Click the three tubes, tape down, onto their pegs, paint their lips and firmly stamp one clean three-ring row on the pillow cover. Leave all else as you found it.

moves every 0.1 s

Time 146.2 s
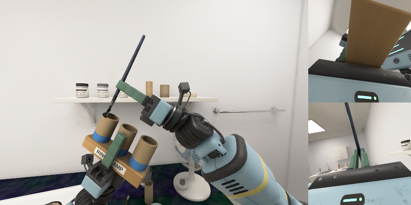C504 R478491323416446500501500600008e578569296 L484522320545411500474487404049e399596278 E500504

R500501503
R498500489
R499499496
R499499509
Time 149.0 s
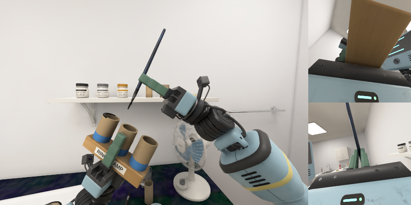C504 R492487324416446500500500600008e587568294 L484522320545411500474487404049e399596278 E500504

hold
hold
R500500500
hold
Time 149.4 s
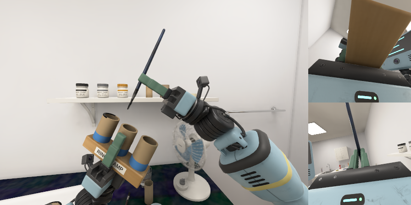C504 R491487324416446500500500600008e586568294 L484522320545411500474487404049e399596278 E500504

R496506500500500502500
R488518499501500505500
R486522501501500505500
R490517506500500503500e486518499
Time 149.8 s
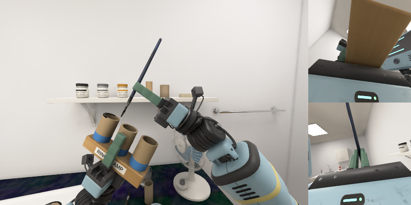C504 R488493325419442500500500600008e581576294 L484522320545411500474487404049e400596278 E500504

R495509501
R499504489
R499502490
R499501506
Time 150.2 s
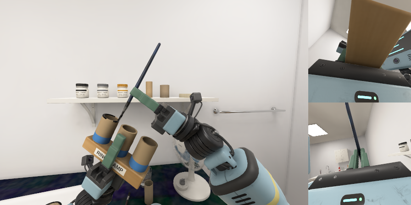C504 R487495323419441500501499600008e581579293 L484523320545411500474487404049e399596278 E500504

hold
R499502495
hold
R499501505
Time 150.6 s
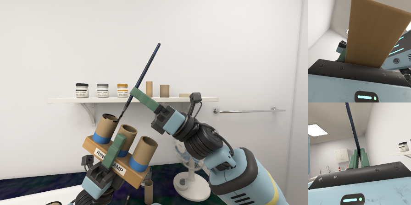C504 R487495323420441500501499600008e580579293 L484523320545411500474487404049e399596277 E500504

R499502509
R499502495
hold
R500501504
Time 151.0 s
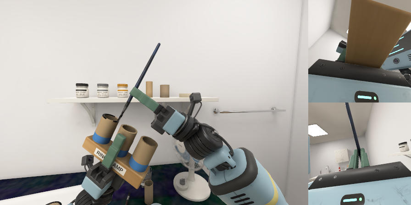C504 R486495323420441500501499600008e580579293 L484523320545411500474487404049e399596277 E500504

R499502509
R499502496
hold
R499501504
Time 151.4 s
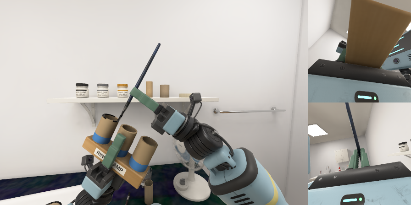C504 R487495323420441500501499600008e580579293 L484523320545411500474487404049e400596277 E500504

hold
R499502495
R500502491
R500501505
